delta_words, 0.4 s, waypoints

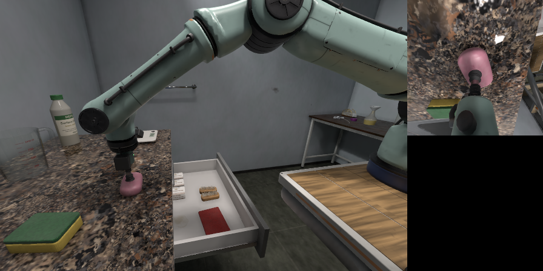R -210 269 382, 0 100 0, 98 0 19, 0. Camera 587, 0 34 94, 100 1 0

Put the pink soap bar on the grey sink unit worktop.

R right 1 down 1 away 1 tipaway 0 open 40
